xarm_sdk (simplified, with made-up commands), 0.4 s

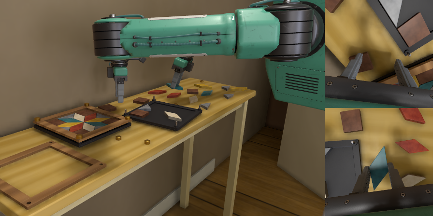R 607 -55 947, 27 8 -96, 31 -95 1, 37. L 681 199 927, 0 0 -100, -81 59 0, 68. Base. Camera -171 976 1280, 60 -73 -33, -76 -64 4
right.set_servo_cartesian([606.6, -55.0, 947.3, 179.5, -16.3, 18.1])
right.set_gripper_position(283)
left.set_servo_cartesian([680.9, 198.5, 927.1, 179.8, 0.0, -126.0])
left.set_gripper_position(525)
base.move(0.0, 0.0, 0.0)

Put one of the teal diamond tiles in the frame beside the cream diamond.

right.set_servo_cartesian([554.4, 2.7, 946.5, 179.7, -16.1, 35.6])
right.set_gripper_position(207)
left.set_servo_cartesian([707.6, 203.4, 926.7, 180.1, 0.2, -113.4])
base.move(0.0, -0.1, 0.0)
